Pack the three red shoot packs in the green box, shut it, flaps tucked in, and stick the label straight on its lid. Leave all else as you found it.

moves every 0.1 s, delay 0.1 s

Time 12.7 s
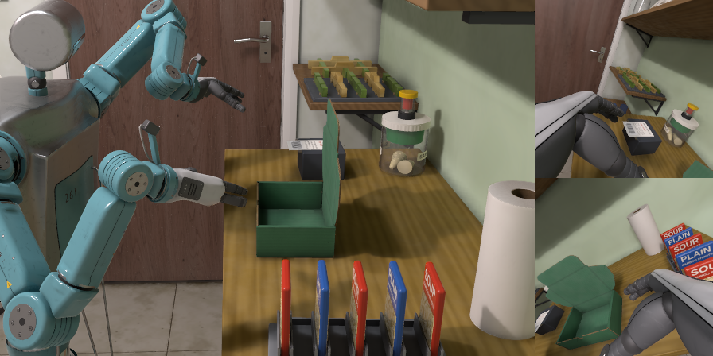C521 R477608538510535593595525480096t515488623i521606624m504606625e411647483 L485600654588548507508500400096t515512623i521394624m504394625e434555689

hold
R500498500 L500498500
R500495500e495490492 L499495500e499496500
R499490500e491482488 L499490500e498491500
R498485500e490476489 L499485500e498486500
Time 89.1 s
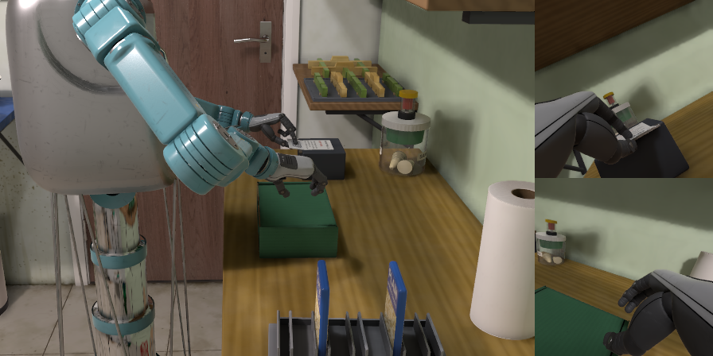C521 R520628578516583554598479504044t515518624i521576625m504576625e479574482 L521645709568566469430571496000t516460623i516444626m506456569e422598689

L500501500
L501496500m500500497
L501489500
L502484500e488496508
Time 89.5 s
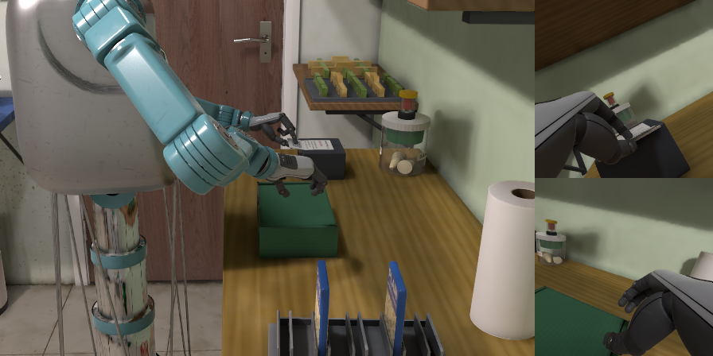C521 R520628578515583554598479504044t515518624i521576625m504576625e479574482 L521644709568566469430571496000t516460623i517445625m507456566e422598689

L502480500t500494498m500499498
L503477500t500496499i501506498
L505475500t501495498i501506497
L507473501t500498500i500503499
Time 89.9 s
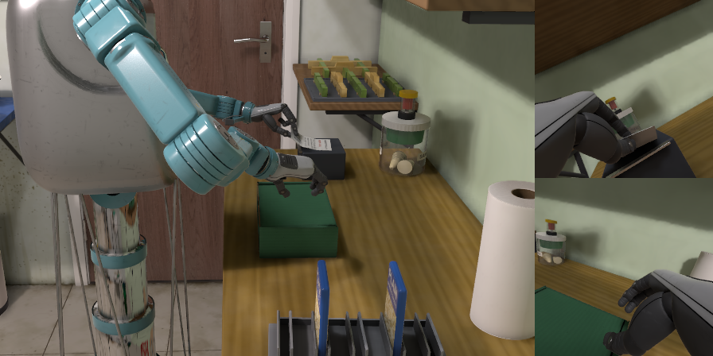C521 R520628578515583554598479504044t515518624i521576625m504576625e479574482 L522638709568567469429570497000t515459623i517448625m507455564e417596692

L507472500t501500500i500501499m500500501
L507467499i500501500m500501502
L505465495m500501503e490486517
L502472479t500499500e485489512
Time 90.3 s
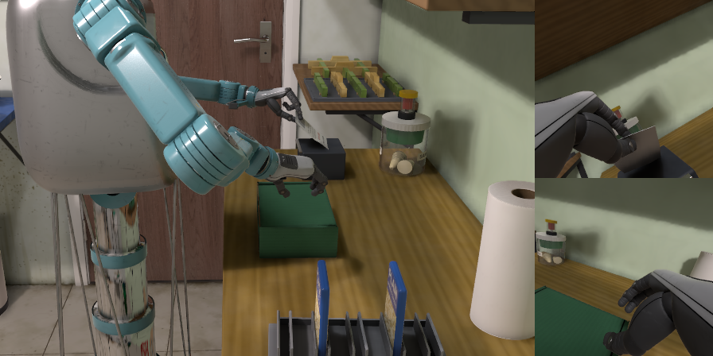C521 R520628578515583554598479504044t515518624i521576625m504576625e479574482 L525624709568567469429570496000t516460623i517448624m507455564e414592697

L499483461499500500500e482495505
L497492449499499500500m500500501e482499500
R500500500 L495497445499499500500t500497499i500503499
L495499444498499500500t501496499i501504499m500500499
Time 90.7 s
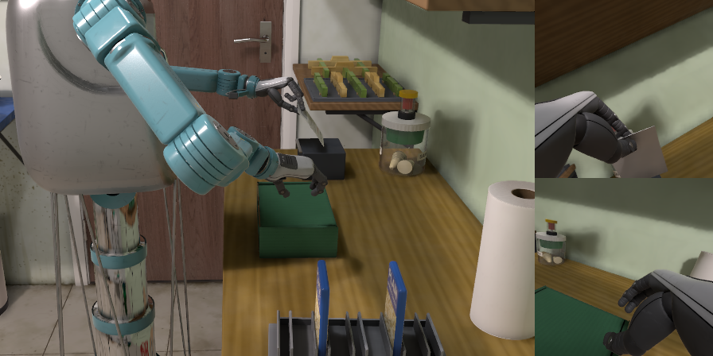C521 R520628578515583554598479504044t515518624i521576625m504576625e479574482 L525616698568567469429570496000t515460624i517447625m507456566e407589701

L495500443498499501500t501495498i501505498m500499498
L495500443t501494498i501506498
L495500444499499500500t501493498i501507497m500499498e508499502
L495500444498499500500m500500498e511505497
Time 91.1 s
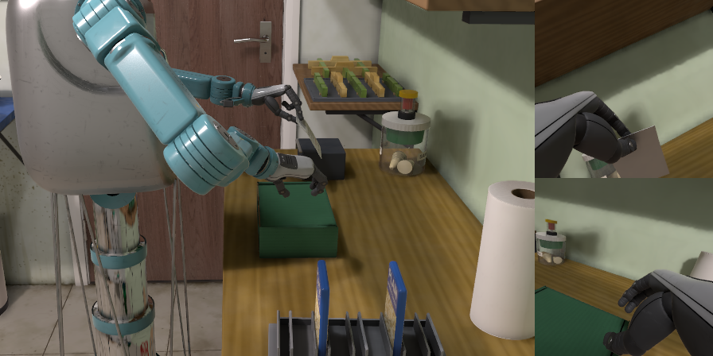C521 R520628579516583554598479504044t515518624i521576625m504576625e479574482 L523615670567567469428569493000t516460623i517448625m507455565e405588702

L495500444499499501500t501493498i501507497e513509491
L495500444499499501500e514514485
L495500444499499501500e514518479
L495500444499499501500e513521473
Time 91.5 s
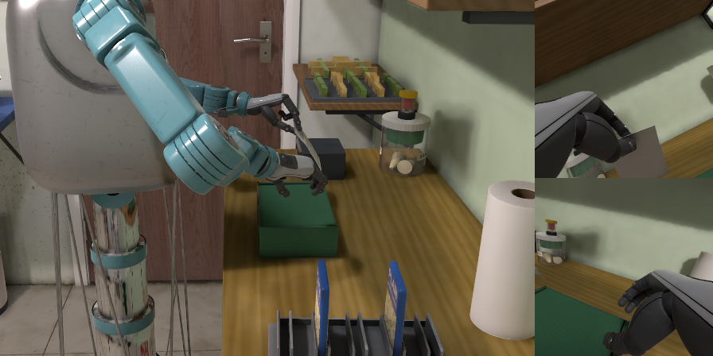C521 R520628579516583554598479504044t515518624i521576625m504576625e479574482 L521615646568567469428569490000t516459623i517448624m507455563e410592698

L495499444499499501500e512522468
L495500445499499501500e511522464
L496500448499500501500e509520463
L497500459499500501500e506515468
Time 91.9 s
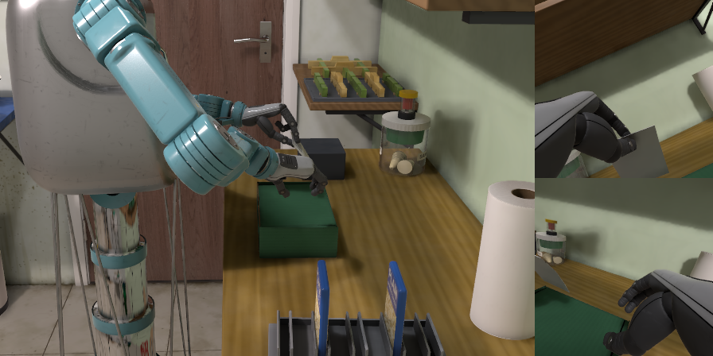C521 R520628579515583554598479504044t515518624i521576625m504576625e479574482 L518615622567567469427567488000t516459623i517448624m507455563e415601684

L497500472e504509477
L498500486499500500500e502504489
hold
hold
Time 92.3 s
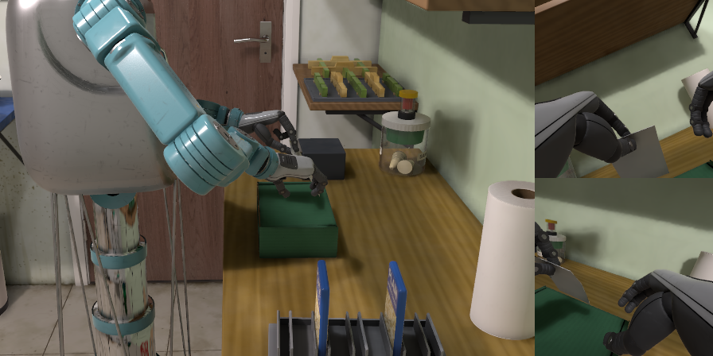C521 R520628578516583554598479504044t515518624i521576625m504576625e479574482 L517615609567567469427567487000t516459623i517448624m507455563e417606674

hold
R504502505499501504500 L503507500499500500500
R508503509497501507500 L505513500498500500500
R509503512497501507500 L505515501497500500500
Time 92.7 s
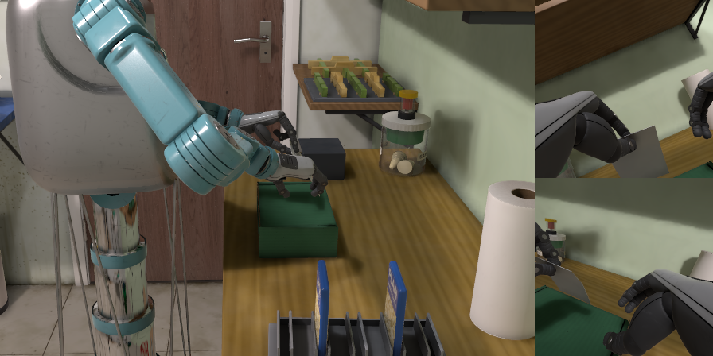C521 R520628579515583553598480504044t515518624i521576625m504576625e480574483 L517615609567567468427567486000t516459623i517448624m507455563e417606674

R507504512498501505500 L503513501
R504505511 L501511500
R502504510 L499509499
R501505511 L496509500
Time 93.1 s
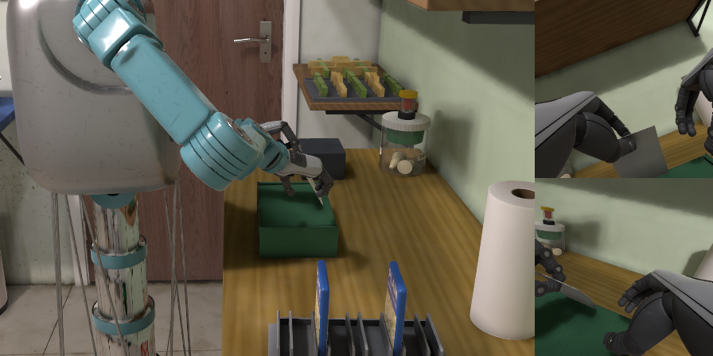C521 R524630584508586550599489503044t515518624i521576625m504576625e485575488 L519622609567566466427566484000t516459623i517448624m507455563e416606672

R501505512 L492511500
R501505511 L489512500
R501505511 L488512499t502492498
R501506511 L489513499
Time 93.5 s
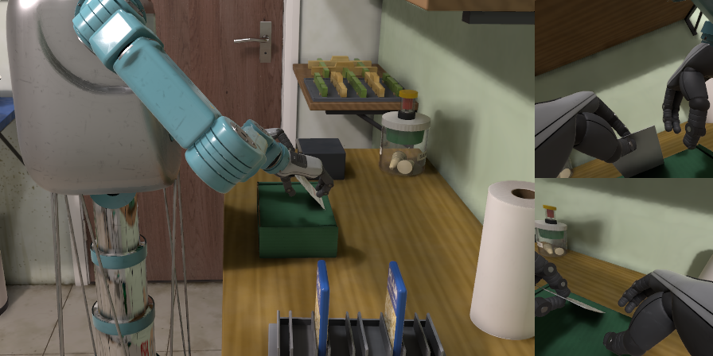C521 R524632589508586550599489503044t515518624i521576625m504576625e486578493 L516626609567566466427566485000t516459623i517448624m507455563e412607671

R501506512 L489514500
R502506511e505503512 L489516500
R502506511 L489516500
R501506511 L491516500
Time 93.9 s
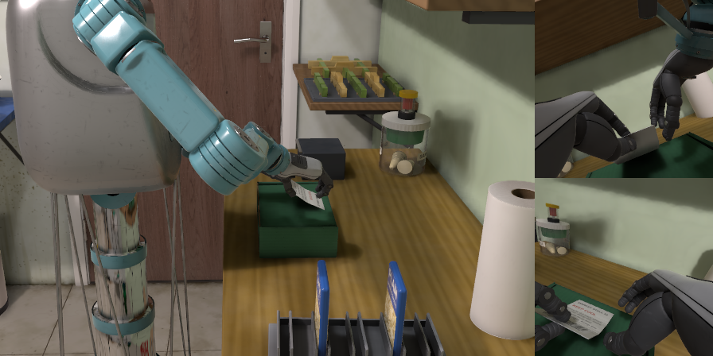C521 R525635594508586550599489503044t515518624i521576625m504576625e487580498 L511632609567566466427566484000t516459624i517448625m507455563e408607669

R501506511 L493514500
R501506510 L494515499
R501507511 L495514500
R501509514 L497511500
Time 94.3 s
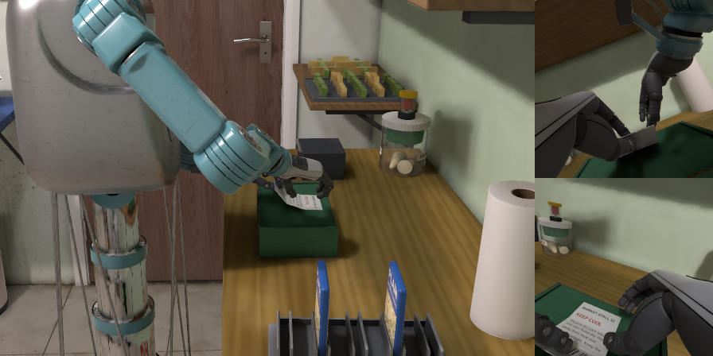C521 R525637598508586550599489503044t515518624i521576625m504576625e488583502 L508638609567566466427566485000t516459624i517448625m507455563e405607668

R500512516 L498508500
R500512513 L500505500
R500510508
R500509503 L501501500
